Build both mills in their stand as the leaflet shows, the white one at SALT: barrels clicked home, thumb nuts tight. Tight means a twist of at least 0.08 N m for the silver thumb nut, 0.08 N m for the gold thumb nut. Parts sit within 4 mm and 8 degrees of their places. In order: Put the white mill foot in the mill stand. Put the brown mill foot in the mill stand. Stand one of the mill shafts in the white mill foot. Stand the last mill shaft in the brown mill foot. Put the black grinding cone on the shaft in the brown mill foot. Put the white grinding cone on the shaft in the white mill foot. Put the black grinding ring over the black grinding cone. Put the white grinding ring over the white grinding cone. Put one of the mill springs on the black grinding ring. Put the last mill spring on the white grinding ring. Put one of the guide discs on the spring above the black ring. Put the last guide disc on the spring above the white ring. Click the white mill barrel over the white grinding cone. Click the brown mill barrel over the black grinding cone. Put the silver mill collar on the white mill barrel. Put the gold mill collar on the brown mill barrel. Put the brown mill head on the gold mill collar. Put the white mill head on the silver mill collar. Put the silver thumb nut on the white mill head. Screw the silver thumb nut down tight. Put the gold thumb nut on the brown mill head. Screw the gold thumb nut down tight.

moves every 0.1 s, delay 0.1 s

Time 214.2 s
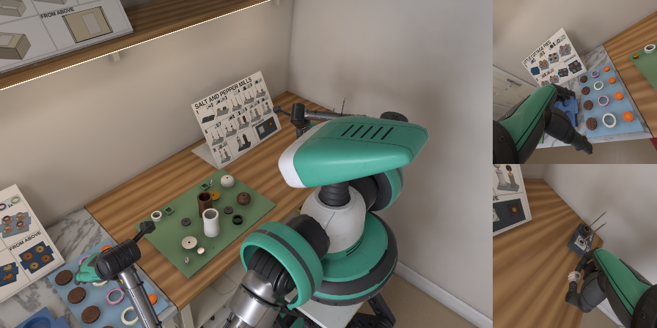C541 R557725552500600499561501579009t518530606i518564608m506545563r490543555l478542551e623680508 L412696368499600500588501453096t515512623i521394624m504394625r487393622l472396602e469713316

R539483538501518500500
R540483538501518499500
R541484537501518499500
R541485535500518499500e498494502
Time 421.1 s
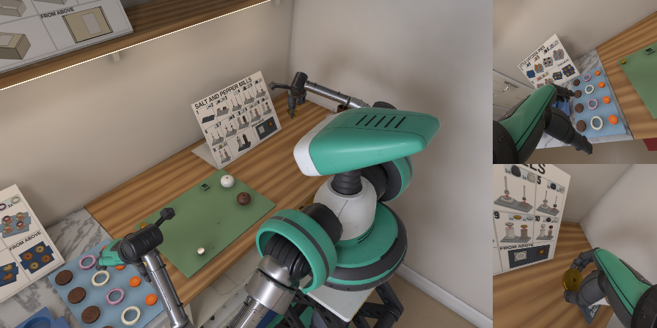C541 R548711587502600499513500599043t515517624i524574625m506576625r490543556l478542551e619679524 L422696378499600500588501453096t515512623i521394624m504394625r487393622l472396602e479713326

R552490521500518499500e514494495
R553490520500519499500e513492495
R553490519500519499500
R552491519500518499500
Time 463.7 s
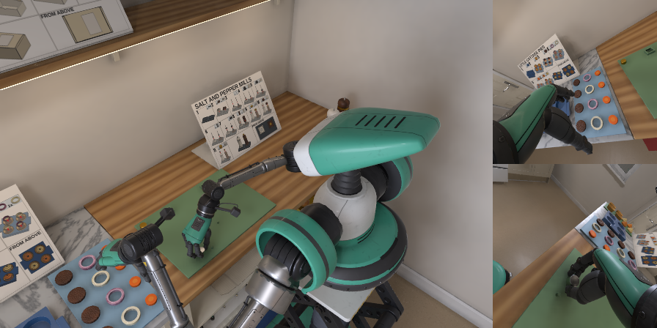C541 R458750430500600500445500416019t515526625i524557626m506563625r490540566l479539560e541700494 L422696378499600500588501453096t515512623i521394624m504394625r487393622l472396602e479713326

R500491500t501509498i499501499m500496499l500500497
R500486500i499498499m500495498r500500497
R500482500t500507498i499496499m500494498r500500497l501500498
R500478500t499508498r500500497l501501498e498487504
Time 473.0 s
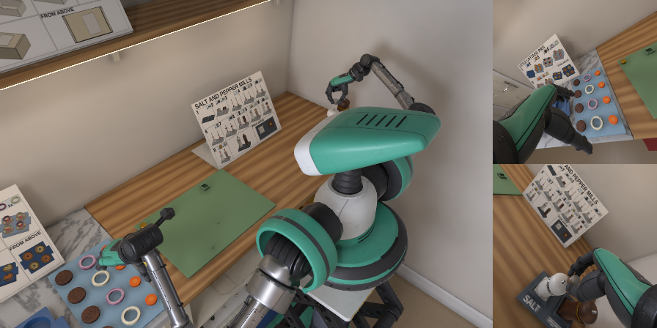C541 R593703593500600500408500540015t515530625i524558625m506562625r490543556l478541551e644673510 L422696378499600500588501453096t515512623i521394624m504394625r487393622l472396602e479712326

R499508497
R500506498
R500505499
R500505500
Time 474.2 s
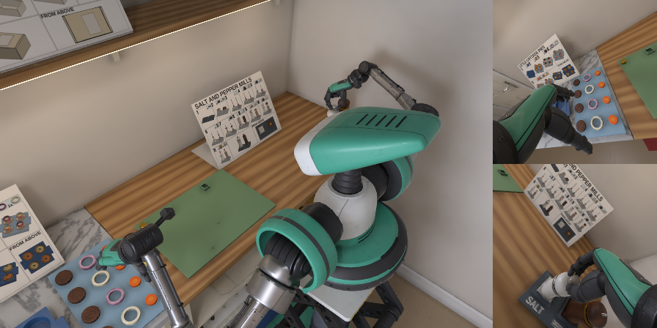C541 R592709592500600500408500540015t515530625i524558625m506562625r490543556l478541551e646672508 L422696378499600500588501453096t515512623i521394624m504394625r487393622l472396602e479712326

hold
Rt500505499i500499500m500495498
Rt499500500i500499500m500499500
Rt500499500i500501500m500501500
Rt500499500i500502500m500502500
Rt500499500i500503500m500503500
Rt500498500i500504500m500503500
Rt500493500i500512500m500508500r500498503l500500502
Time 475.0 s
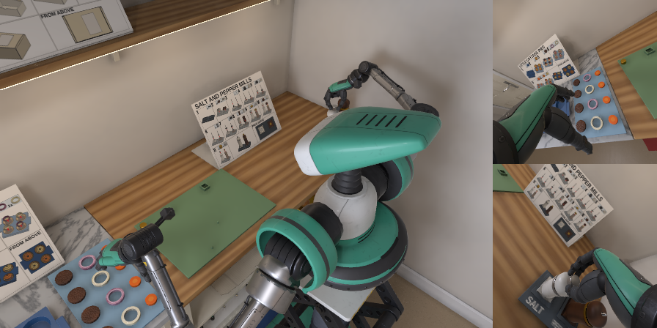C541 R592709592500600500408500540019t515527625i524559626m506564626r490543556l478541551e646672508 L422696378499600500588501453096t515512623i521394624m504394625r487393622l472396602e479712326

Rt500494500m500506500r500497504l500499503
Rt500497500r500498506l501498506
Rr500500504
Rr500500503l500500503
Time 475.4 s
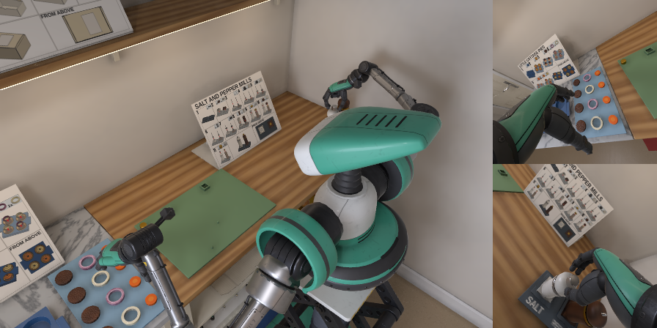C541 R592709592500600500408500540034t515521625i524571626m506571626r490540560l478540554e646672508 L422696378499600500588501453096t515512623i521394624m504394625r487393622l472396602e479712326

Rr500500502l500500502
R500499500500492500500r500500502l500500502
R501499500500478500500r500500502
R501499501500468500500r500500502
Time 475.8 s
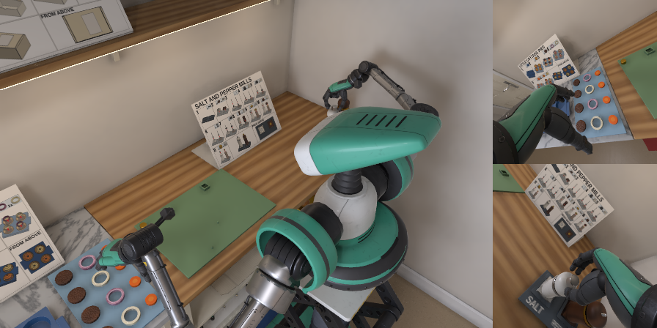C541 R592709592500600500407500536034t515522625i524571626m506571626r490540564l478540558e645673509 L422696378499600500588501453096t515512623i521394624m504394625r487393622l472396602e479712326

R501500501500464500500
R501500500499471500500
R500499499499485500500l501499501
hold
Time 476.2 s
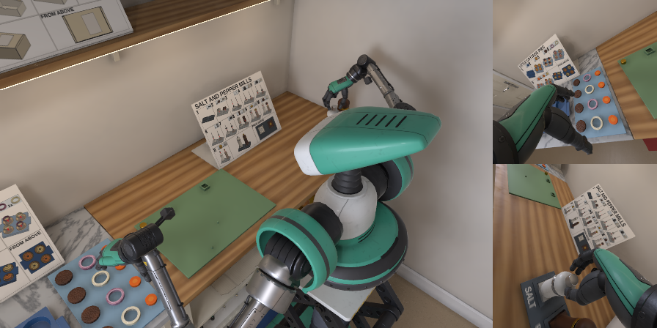C541 R593709592499600500400499492034t515522625i524571626m506571626r490540566l478540559e631677518 L422696379499600500588501453096t515512623i521394624m504394625r487393622l472396602e479712326

R501499499
hold
hold
hold
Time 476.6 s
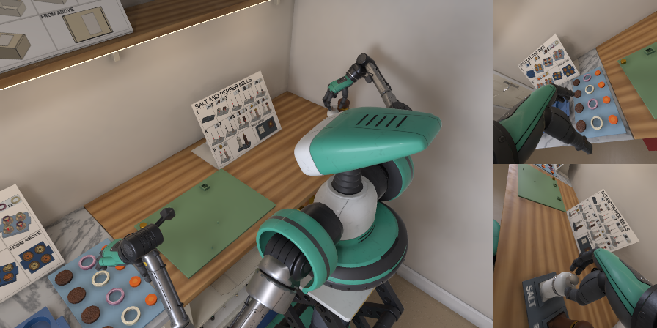C541 R593708592499600500401499488034t515522625i524571626m506571626r490540566l479539560e630677519 L422696378499600500588501453096t515512623i521394624m504394625r487393622l472396602e479712326

hold
Rt500505500i500496500m500497500
Rt500507500i500494500m500494500
Rt500507500i500494500
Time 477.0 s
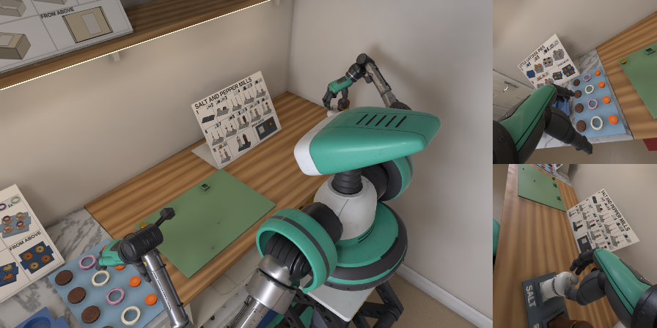C541 R593709592500600500401500488033t515523625i524571626m506571626r490540566l479539560e630677519 L422696378499600500588501453096t515512623i521394624m504394625r487393622l472396602e479712326

Rt500505500i500494500m500494500
Rt500508498i499496499m500496499r500500499l500500499
Rt501515495i499494498m500494497r500500497l500500498
R500500500500503500500t501513496l501500497
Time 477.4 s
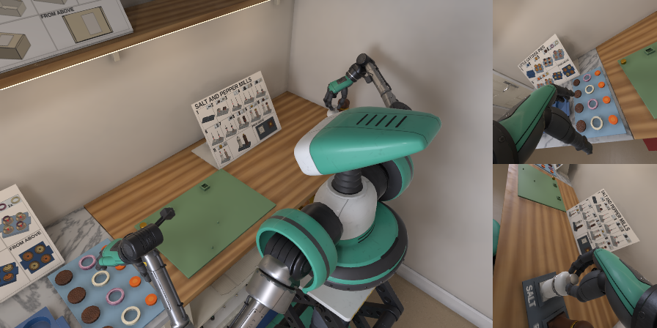C541 R593709592500600500401500488019t515529625i524563625m506564626r490540566l479539560e630677519 L422696378499600500588501453096t515512623i521394624m504394625r487393622l472396602e479712326

R500499501501520499500t500510497i499495499m500494498r500500497
R500499501501539499500t500507498i499496499r500500497l501501497
R501499499500548500500t500508498r500500497
R500499499500550501500t500510498r500500497l500500498
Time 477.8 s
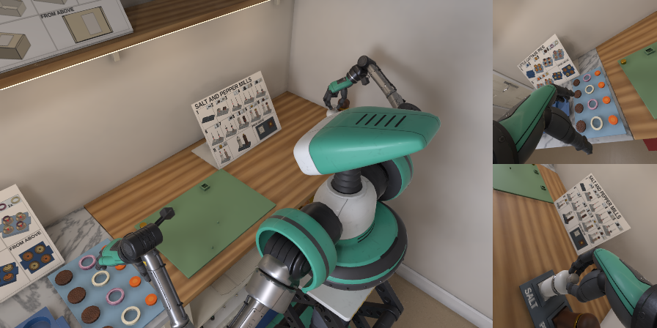C541 R593709593501600500401501516017t515531624i524562625m506565625r490540562l479539556e639675514 L422696379499600500588501453096t515512623i521394624m504394625r487393622l472396602e479712326

R499499500501550501500t501511497r500500497l500500498e527483474
R499500501501550500500t501510497l500500498
R499499501501550500500t501508497m500495498r500501497l500501498
R500499501501550500500t501507498i500498499m500496498
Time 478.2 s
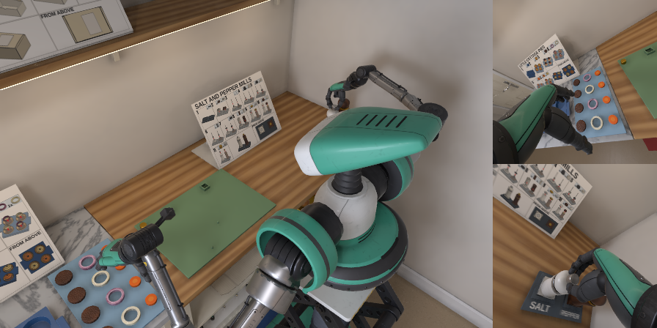C541 R593709592500600499436501577017t515531624i524562625m506565625r490540559l479539553e651668503 L422696378499600500588501453096t515512623i521394624m504394625r487393622l472396602e479712326

R500499501501551500500m500495498l500501499
R499499502501551500500t501509498i499497499m500494498r499502499l500501499
R500499502501550500500t501512497i499495499m500493498
R500500501500550499500l500501499
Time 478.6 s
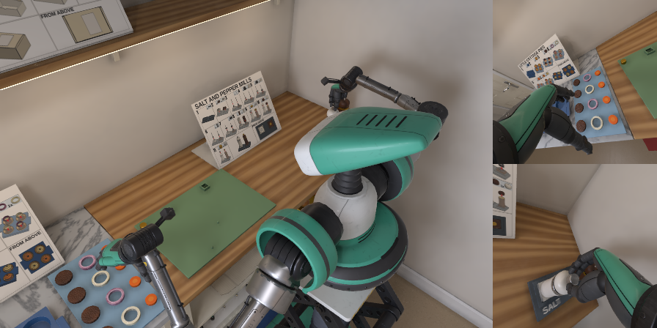C541 R593709593500600500503500600017t515531624i524562625m506564625r490541557l478541552e649668505 L422696378499600500588501453096t515512623i521394624m504394625r487393622l472396602e479712326

R501500501500551499500m500493497
R500500500500547499500t501510497i499496499m500494497
R500500499499530499500t501509498i499497499m500495498
R500500499499512499500t501508498
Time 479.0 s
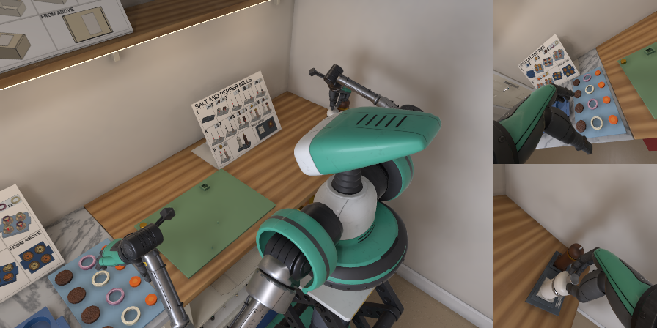C541 R593709594499600501567500574017t515531624i524562625m506564625r490543556l478542551e636678515 L422696378499600500588501453096t515512623i521394624m504394625r487393622l472396602e479712326

hold
Rt501505499i500499500m500496499
Rr500500501l501499501
Rr500500502l501499502
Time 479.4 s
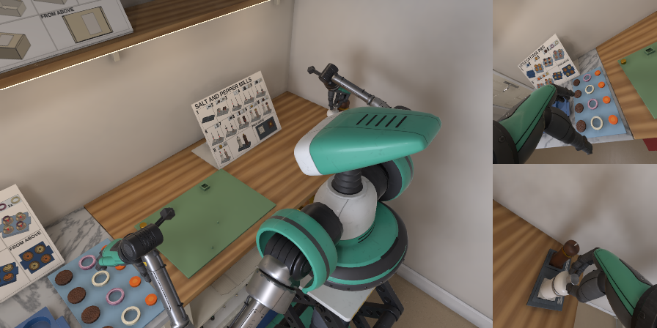C541 R593709593500600500575500567018t515531624i524562625m506564625r490543556l478542551e633680517 L422696378499600500588501453096t515512623i521394624m504394625r487393622l472396602e479712326

Rt500503499m500498499r500500501l500500501
Rt500501500i499500500m500500499r500500499l500501499
Rt500499500i500501500m500501500
Rt500499500i500502500m500502500l500500499
Rt500498500i500503500m500503500
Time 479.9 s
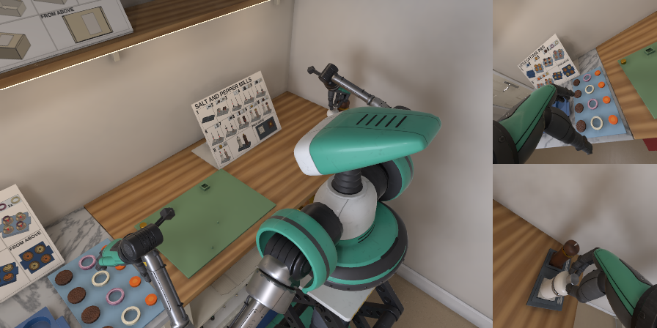C541 R593709593500600500575500567019t515529625i524563625m506565625r490542557l478542552e633680517 L422696378499600500588501453096t515512623i521394624m504394625r487393622l472396602e479712326

Rt500497500i500503500m500503500
Rt500494500i500506500m500505500r500499502l501498502
Rr500498506l501498503
Ri500504500l501499505
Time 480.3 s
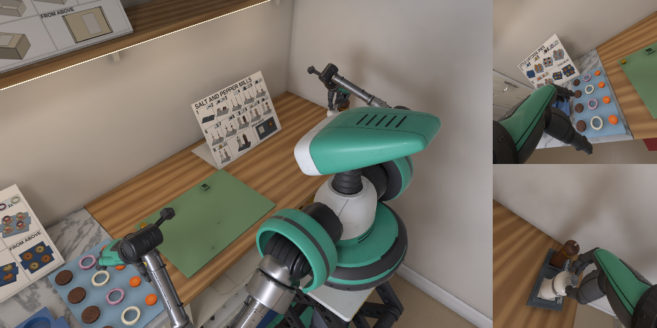C541 R593709593500600500575500567030t515524625i524568625m506570625r490541558l478540552e633680517 L422696378499600500588501453096t515512623i521394624m504394625r487393622l472396602e479712326

Rl501499504
Rr500500502l500500502
Rr500500502l500500502
Rr500500502l500500502
Rr500500502
Rr500500502l501500502
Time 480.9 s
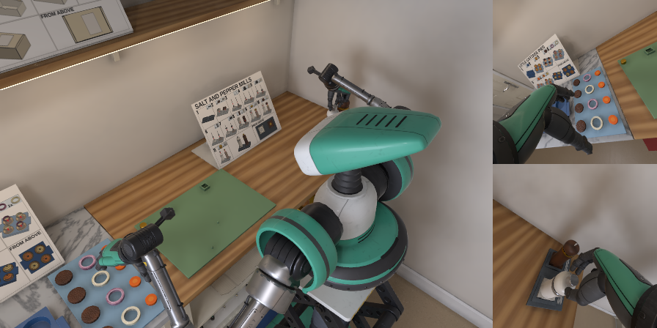C541 R593709593500600500575500567034t515522625i524571625m506572625r490540564l478539558e633680517 L422696378499600500588501453096t515512623i521394624m504394625r487393622l472396602e479712326

hold
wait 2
R500500500500480500500
R500500500500460500500
R501499498500451501500
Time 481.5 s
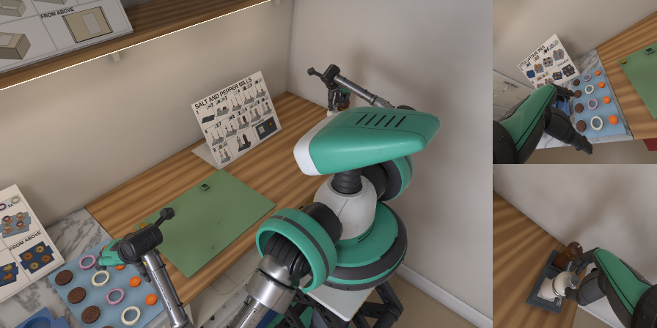C541 R593709594500600500561500579034t515522625i524571625m506572625r490540566l479539560e636679516 L422696379499600500588501453096t515512623i521394624m504394625r487393622l472396602e479712326

R500499498500450501500e532474473
R499499499500449501500
R499499499500449501500
R501500499500450501500
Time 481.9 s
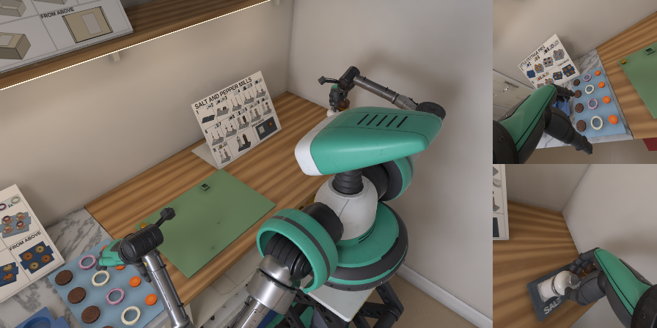C541 R592709593501600499493501600034t515522625i524571625m506572625r490540566l479539560e649669505 L422696378499600500588501453096t515512623i521394624m504394625r487393622l472396602e479712326

R501499500500450501500
R501499500500450502500
R500499500500450502500
R500499500500450501500
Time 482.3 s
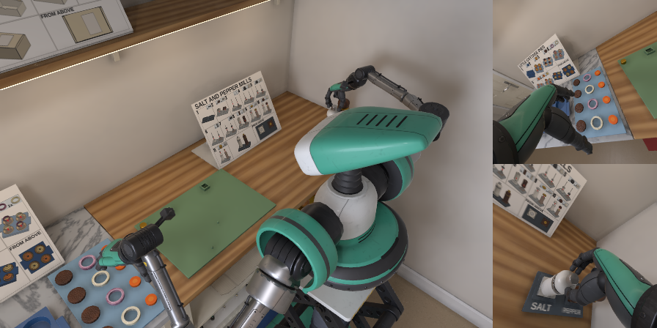C541 R593709592500600500429501571034t515522625i524571625m506572625r490540566l479539560e651668503 L422696378499600500588501453096t515512623i521394624m504394625r487393622l472396602e479712326

R500499500500450501500
R500500500500450501500
R500500500499453500500
R499501499499470500500
